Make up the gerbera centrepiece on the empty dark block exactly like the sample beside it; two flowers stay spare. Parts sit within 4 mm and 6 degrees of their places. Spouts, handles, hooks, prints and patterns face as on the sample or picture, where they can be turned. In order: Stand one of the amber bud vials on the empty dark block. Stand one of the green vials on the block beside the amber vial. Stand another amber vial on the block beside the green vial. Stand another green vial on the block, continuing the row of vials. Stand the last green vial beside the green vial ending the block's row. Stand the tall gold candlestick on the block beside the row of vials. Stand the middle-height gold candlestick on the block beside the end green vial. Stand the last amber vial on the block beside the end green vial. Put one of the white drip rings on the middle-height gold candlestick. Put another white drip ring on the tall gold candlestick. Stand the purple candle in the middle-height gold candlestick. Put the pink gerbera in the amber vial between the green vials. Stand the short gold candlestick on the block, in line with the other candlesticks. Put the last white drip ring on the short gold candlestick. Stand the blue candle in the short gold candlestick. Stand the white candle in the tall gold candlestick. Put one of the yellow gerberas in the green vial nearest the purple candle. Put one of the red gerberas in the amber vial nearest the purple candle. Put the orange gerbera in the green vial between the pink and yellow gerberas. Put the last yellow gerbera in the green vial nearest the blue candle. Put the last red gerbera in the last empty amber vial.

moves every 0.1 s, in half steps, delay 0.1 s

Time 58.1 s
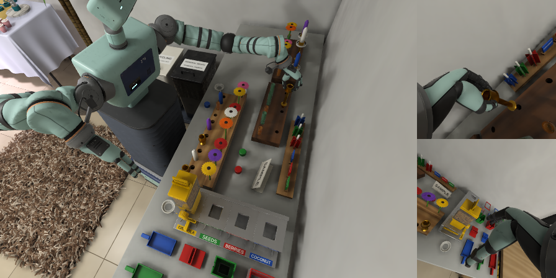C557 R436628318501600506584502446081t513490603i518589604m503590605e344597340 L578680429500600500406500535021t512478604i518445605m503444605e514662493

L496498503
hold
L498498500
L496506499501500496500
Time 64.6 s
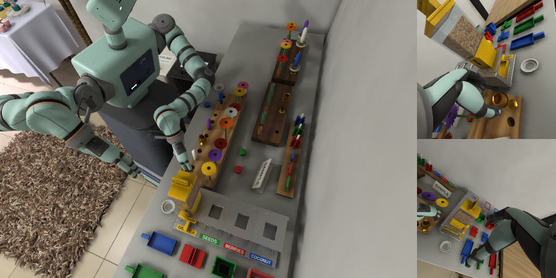C557 R436628318501600506584502446081t513490603i518589604m503590605e344597340 L465692347500600500451500587050t512492604i518429605m503429605e486663434

L498526502t500487500i500512500m500512500
L498526502t500488500i500512500m500512500
L499522504t500490500i500511500m500511500
L499518504t500498500i500505500m500506500
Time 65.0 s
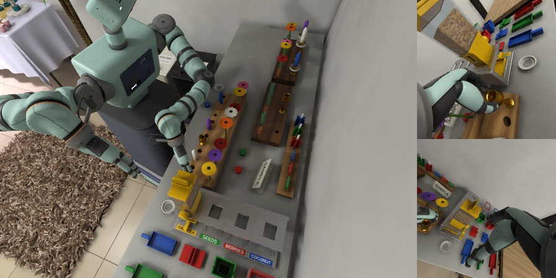C557 R436628318501600506584502446081t513490603i518589604m503590605e344597340 L465699347500600500451500587023t512479605i518443605m503443606e486666435

L500512502i500501499m500501499
Lt501491497i499503498m500502498
Lt502484496i499506498m500503498
L499498504i499508498m500504498
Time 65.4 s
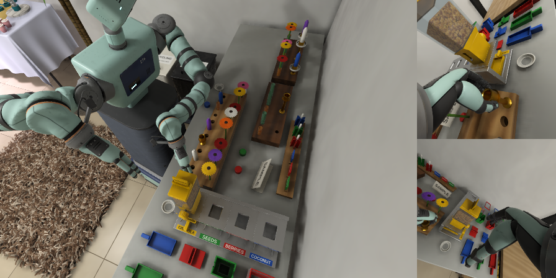C557 R436628318501600506584502446081t513490603i518589604m503590605e344597340 L465701347500600500451500587022t513479604i518444605m503443605e485666435

Lt501485496i500510498m500506498
Lm501507498
hold
hold
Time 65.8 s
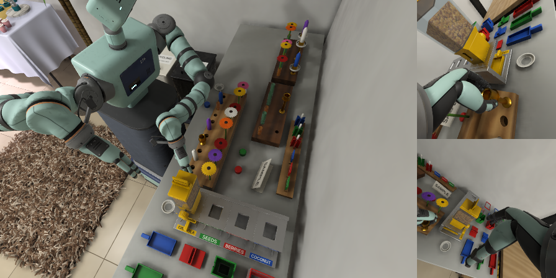C557 R436628318501600506584502446081t513490603i518589604m503590605e344597340 L465700347500600500451500587021t513478604i518444605m503443605e485666435

L500482502
L500466502
L499448504
L501432506
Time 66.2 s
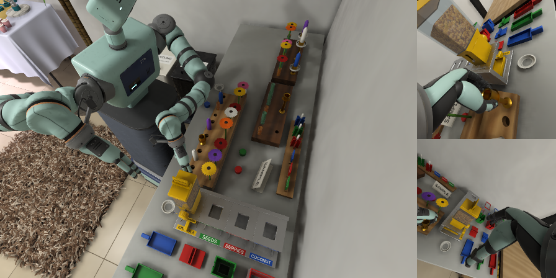C557 R436628318501600506584502446081t513490603i518589604m503590605e344597340 L465696347500600500451500587021t513478604i518445605m504443605e486664434

L506412509
L512398514
L522396523500496500500e524440500
L534402533500494500500e539424514
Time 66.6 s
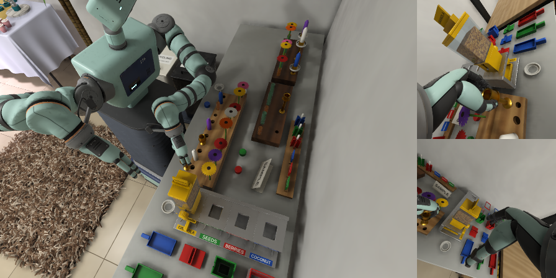C557 R436628318501600506584502446081t513490603i518589604m503590605e344597340 L467677349500600500450500587021t513478604i518445605m504443605e490654433

L545410543500492500500e547428527
L555420554500490500500
L564436561500490500500
L571446565502488500500
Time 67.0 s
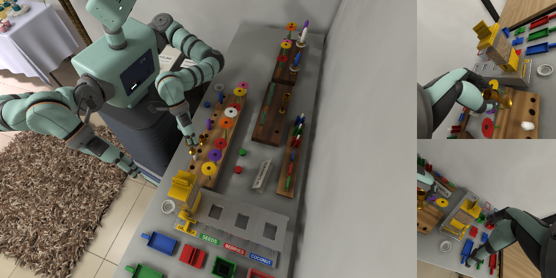C557 R436628318501600506584502446081t513490603i518589604m503590605e344597340 L477659359500600499445500583021t513478604i518445605m504443605e500641441

L574458571502488500500
L577468573500488500500
L579478574500486500500e539500569
L581484574502486500500e533506568
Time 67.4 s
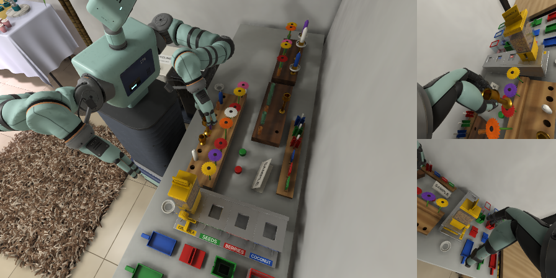C557 R436628318501600506584502446081t513490603i518589604m503590605e344597340 L494651374500600499438501578021t513478604i518445605m504443605e510638456

L583488574502486500500
L581494574502486500500
L581498574502486500500
L579502574500488500500e515520570
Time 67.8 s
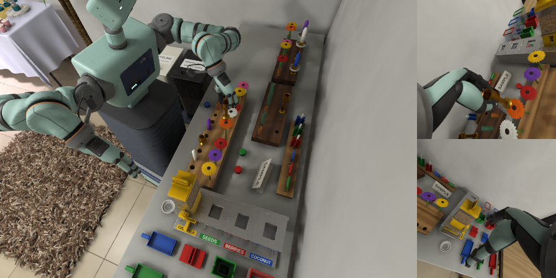C557 R436628318501600506584502446081t513490603i518589604m503590605e344597340 L512650389500600500430500572021t513478604i518445605m504443605e516639472

L579504574500488500500e511526567
L579506574500486500500e509522565
L579508574502486500500e504520562
L579510574502486500500e501520559
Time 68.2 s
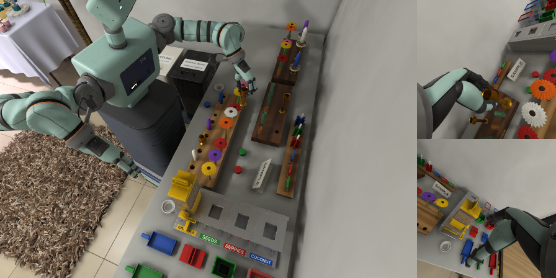C557 R436628318501600506584502446081t513490603i518589604m503590605e344597340 L532652407499600500423500563021t513478604i518445605m504443605e518644487

L579510572500486500500e497520555
L579514572500488498500e496522551
L577514573500488498500e493520546
L576518571502486500500
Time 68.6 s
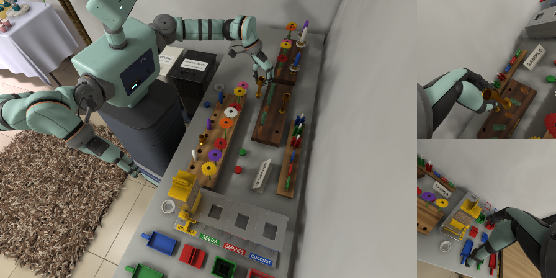C557 R436628318501600506584502446081t513490603i518589604m503590605e344597340 L547655421500600499418500557021t513478604i518445605m504443605e517648500

L576518571502486500500
L574522571500488498500e492526528
L574526569500488498500e491532520
L574530569500486498500
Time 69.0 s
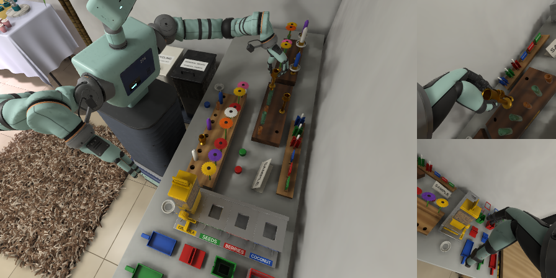C557 R436628318501600506584502446081t513490603i518589604m503590605e344597340 L564660436499600500413500549021t513478604i518445605m504443605e515653507

L572536567500488498500
L569544566502488500500
L564552561502488500500
L557562552500490498500
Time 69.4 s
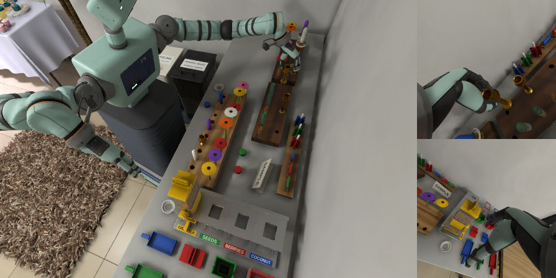C557 R436628318501600506584502446081t513490603i518589604m503590605e344597340 L581670451499600500408499540021t513478604i518445605m504443605e514656510

L543566538500492498500
L526564524
L512552512
L503536504500498498500
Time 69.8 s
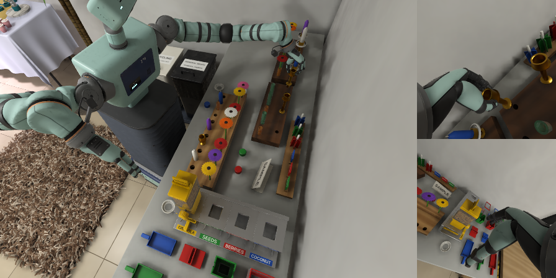C557 R437628318501600506584502446081t513490603i518589604m503590605e344597340 L590686459499600500407499536021t513478604i518445605m504443605e512662511

L498516500
hold
hold
hold
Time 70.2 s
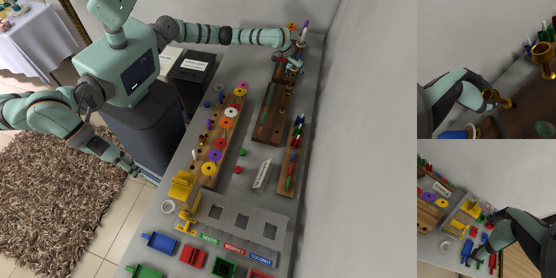C557 R436628318501600506584502446081t513490603i518589604m503590605e344597340 L590688459500600500406500535021t513478604i518445605m504443605e511663511

hold
L496496501
L496496499
hold
hold
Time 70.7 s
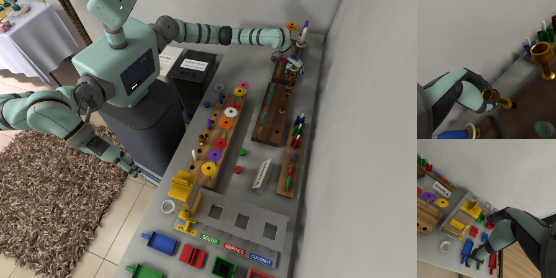C557 R436628318501600506584502446081t513490603i518589604m503590605e344597340 L589688459500600500406500535021t513478604i518445605m504443605e511663511

hold
L496506501500500498500
L494516499501500496500
L494520499
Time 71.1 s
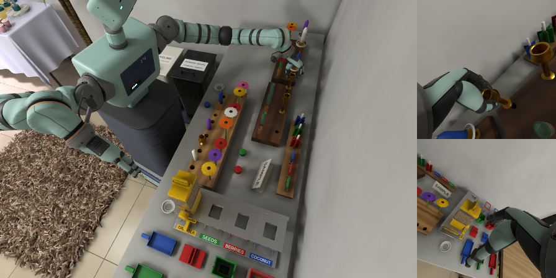C557 R436628318501600506584502446081t513490603i518589604m503590605e344597340 L589691458501600500406501535021t513478604i518445605m504443605e511665512

L496520501
L496520503
L498520500
L498518500
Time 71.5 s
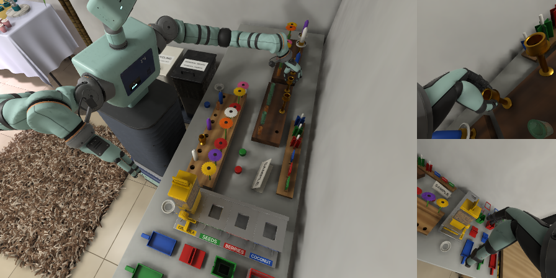C557 R436628318501600506584502446081t513490603i518589604m503590605e344597340 L589695458502600500406501535021t513478604i518445605m504443605e510667512

L498516500
hold
hold
hold
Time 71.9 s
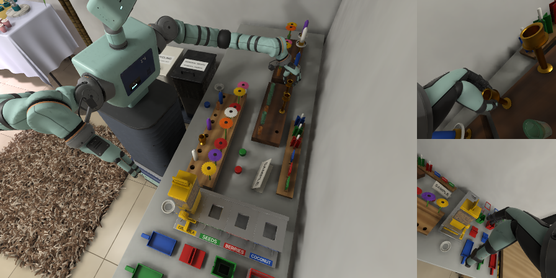C557 R436628318501600506584502446081t513490603i518589604m503590605e344597340 L589699458502600500406501535021t513478604i518445605m504443605e509668512

Lt501489497i499507498m500505499
Lt500496499i500502499m500502499
Lt500501500i500499500m500499500
Lt500501500i500499500
Lt500501500i500498500m500498500
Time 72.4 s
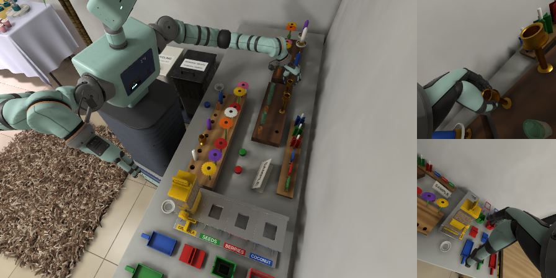C557 R436628318501600506584502446081t513490603i518589604m503590605e344597340 L589698458502600500406501535025t513480604i518443605m504442606e509668512

L498494502t500502500i500498500m500497500
L498482502t500505500i500494500m500494500
L496466501t500508500i500492500m500493500
L493448497500502500500t500506500
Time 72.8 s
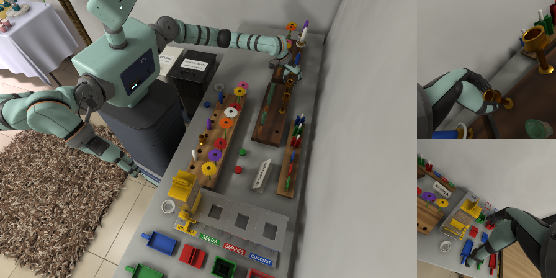C557 R436628318501600506584502446081t513490603i518589604m503590605e344597340 L589694458502600501406501535037t512486604i519436605m504435606e510667512

L488434490500506500500i499496500
L470428475500514500500
L447430462500522500500
L430440457500526502500
